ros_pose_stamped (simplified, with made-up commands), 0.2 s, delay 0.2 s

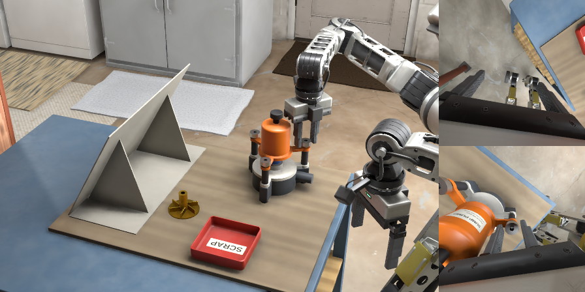R 334 -285 142, 0 0 -100, -99 -13 0, 36. L 434 213 233, 0 0 -100, 0 -100 0, 110. Base. Camera 949 947 963, -25 -81 -52, -95 30 -1
right_pose: {position: {x: 0.3343, y: -0.2848, z: 0.1419}, orientation: {x: -0.751, y: 0.661, z: 0.001, w: 0.000}}
right_gripper: {position: 0.0359}
left_pose: {position: {x: 0.4336, y: 0.2126, z: 0.2332}, orientation: {x: 1.000, y: 0.000, z: 0.000, w: 0.000}}
left_gripper: {position: 0.1100}
base: {forward: 0.0000, left: 0.0000, turn_left: 0.000}

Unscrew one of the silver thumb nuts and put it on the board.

right_pose: {position: {x: 0.3343, y: -0.2848, z: 0.1421}, orientation: {x: -0.749, y: 0.662, z: 0.000, w: 0.000}}
right_gripper: {position: 0.0000}
left_pose: {position: {x: 0.4336, y: 0.2125, z: 0.2331}, orientation: {x: 1.000, y: 0.000, z: 0.000, w: 0.000}}
base: {forward: -0.0003, left: 0.0000, turn_left: 0.000}
